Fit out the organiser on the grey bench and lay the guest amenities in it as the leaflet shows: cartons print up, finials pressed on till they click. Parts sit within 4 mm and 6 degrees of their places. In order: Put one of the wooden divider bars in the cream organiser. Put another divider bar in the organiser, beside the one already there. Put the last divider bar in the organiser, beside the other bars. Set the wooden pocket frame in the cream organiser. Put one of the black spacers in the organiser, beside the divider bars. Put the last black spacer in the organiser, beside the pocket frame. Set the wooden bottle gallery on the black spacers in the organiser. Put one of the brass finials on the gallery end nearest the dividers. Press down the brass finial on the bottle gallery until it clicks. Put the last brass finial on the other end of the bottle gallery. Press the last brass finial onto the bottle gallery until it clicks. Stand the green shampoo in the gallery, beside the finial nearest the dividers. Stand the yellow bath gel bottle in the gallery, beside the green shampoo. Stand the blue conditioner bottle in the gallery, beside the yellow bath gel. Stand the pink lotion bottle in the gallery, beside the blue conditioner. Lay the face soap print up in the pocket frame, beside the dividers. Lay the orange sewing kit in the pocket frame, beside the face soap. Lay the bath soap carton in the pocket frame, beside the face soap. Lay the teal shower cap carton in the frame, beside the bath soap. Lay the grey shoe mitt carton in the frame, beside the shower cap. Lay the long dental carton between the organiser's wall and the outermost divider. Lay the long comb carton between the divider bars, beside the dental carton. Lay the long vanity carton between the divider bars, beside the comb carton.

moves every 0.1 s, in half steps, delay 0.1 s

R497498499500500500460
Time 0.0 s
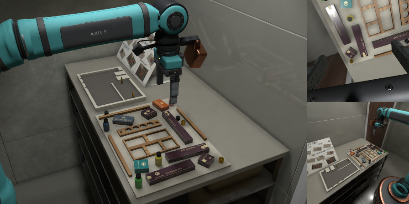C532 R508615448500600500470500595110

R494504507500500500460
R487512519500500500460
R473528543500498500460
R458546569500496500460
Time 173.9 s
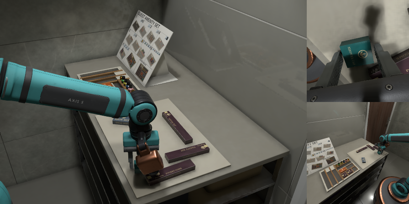C532 R489679435500600500600500509055

R500498500
hold
R500498500500500500496
hold
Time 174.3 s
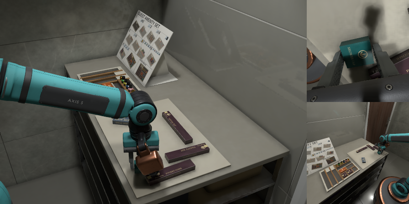C532 R489679435500600501600500509051

R497498499500500500496
hold
R497498499499500498496
hold
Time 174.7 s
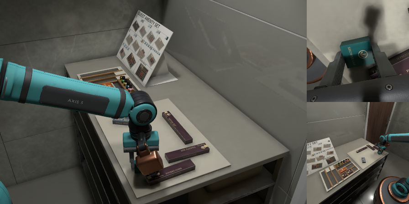C532 R488679435500600501600500509046

hold
R498496501
R498484501
R496468506
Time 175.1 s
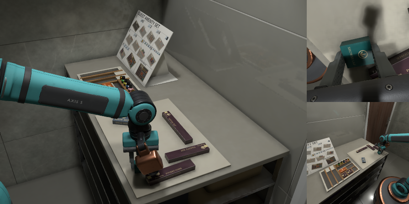C532 R488679435500600500600500509046

R485454526500498500500
R475448553500494500500
R462456578501492502500
R454468595501490502500
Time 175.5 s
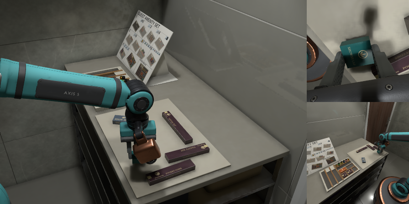C532 R486671441501600500599499511046

R448482606501490502500
R446488611501490502500
R445494614503488501500
R445496614503488501500
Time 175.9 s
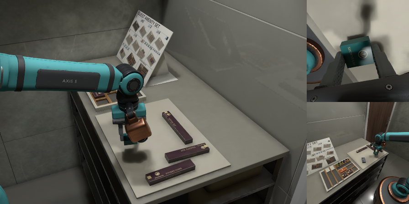C532 R478668457500600499599500516046

R445498614503488501500
R445498614503490501500
R445500614503490501500
R445500614501488502500
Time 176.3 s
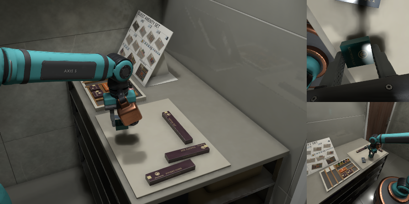C532 R467667481501600500597500524046

R445500614501488502500
R445500614501488502500
R445500614503490501500
R445500614503488501500
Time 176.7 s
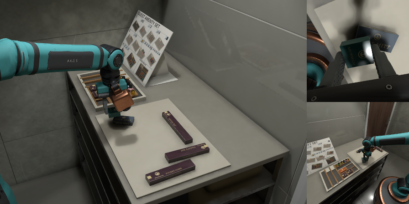C532 R458668501500600499595500531046

R445502614503488501500
R445506614502488499500
R446512609500490500500
R450516601501490502500
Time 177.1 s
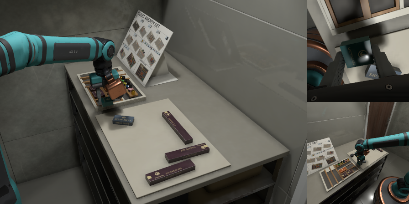C532 R448668522501600499593499538046

R463522575
R477524547503496501500
R487518521
R494508507
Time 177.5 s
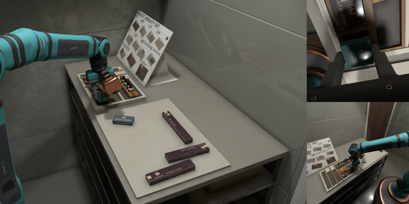C532 R442672535500600500591500541046

hold
hold
R499502498
R501506497
R501510497
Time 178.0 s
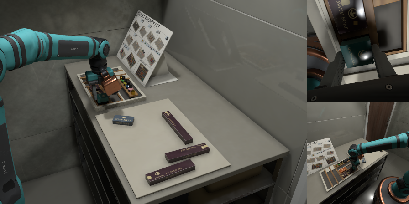C532 R442674536500600500591500541046

R499510498
R499508498
R499508498
R499508498
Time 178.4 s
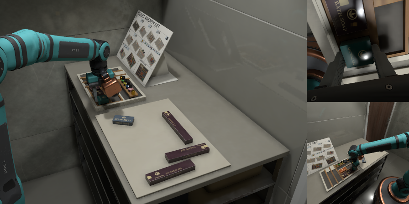C532 R442676536500600500591500541046

R499508498
R499506498
hold
R499500498
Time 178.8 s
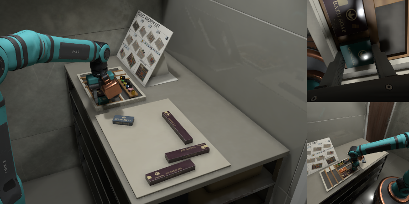C532 R442678536500600500591500541046

R499498498500498500510
R499498498500498500505
R499496498
R498484496
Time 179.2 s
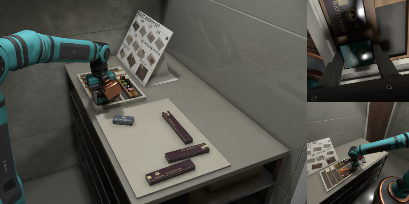C532 R442678536500600500591500542051

R503470492500496500500
R515456476500482500500
R532452453500464500500
R550458430500446500500
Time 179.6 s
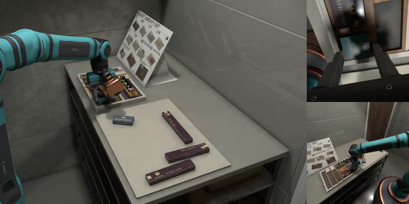C532 R444673533500600500588500548051

R562472413500432500500
R573486402500422500500
R577494396499418498497
R575502397499418498500
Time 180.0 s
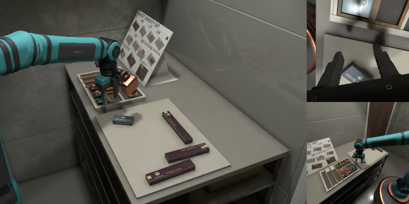C532 R456668518499600500559500581051

R568510407499426498500
R551514432501446497500
R533518455499466498500
R514512478499484498500
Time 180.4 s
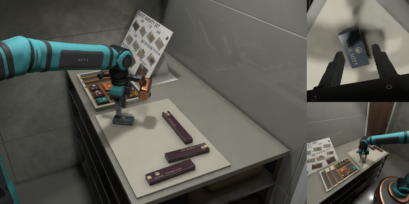C532 R467670503500600500521500598048

hold
hold
hold
R499512498
R501526497500498500500
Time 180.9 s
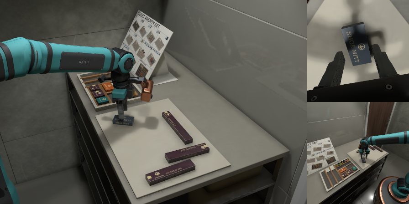C532 R468672501500600500516500599048

R501536497
R499534498
R497522499
R497512497500500500496
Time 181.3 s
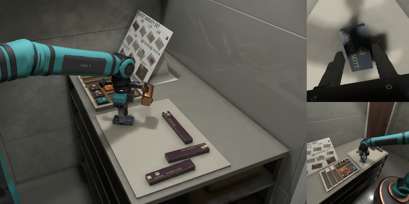C532 R468678501500600500515500599048

hold
R499500498502500499496
hold
R499498498500500500496
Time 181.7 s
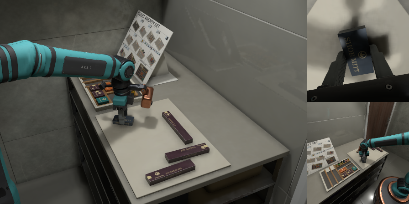C532 R468679501500600500515500599041

hold
R499494498
R498482501500502500500
R496466506500506500500
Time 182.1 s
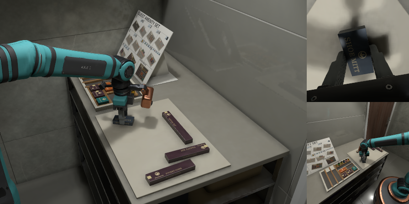C532 R468679501500600500515500599040

R487454530500520500500
R479452557500538500506
R470462590500556500500
R463474610502568499500
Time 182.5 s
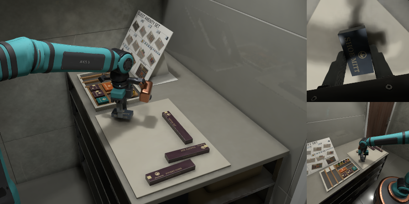C532 R466673506500600500527500596040

R458488623502576499500
R456496629503580501500
R457504626501580502500
R460510616501574502500
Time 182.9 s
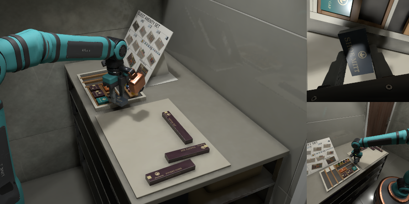C532 R460670528501600500567500574040

R468516586501556502500
R480518555503534501500
R491512524503516501500
hold
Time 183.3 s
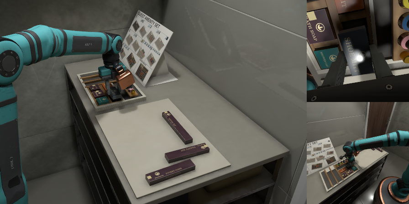C532 R454673545500600499590500544040

hold
hold
R499502498
R501508497502500499500
R501510497
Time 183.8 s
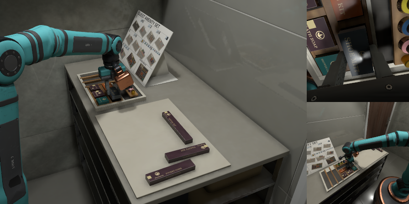C532 R453674547500600500591500542040

R499510498
R499508498
R499508498
R499508498
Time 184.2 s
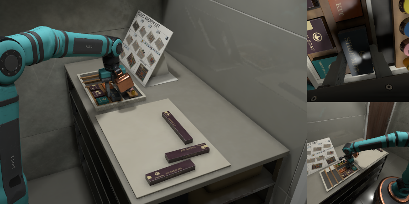C532 R454676547500600501591500542040

R498508496
R497506497
R499504498
R499500498
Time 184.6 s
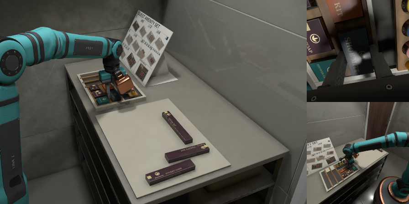C532 R454678546500600501591500542040

R499498498500500500510
R499498498500500500506
hold
hold
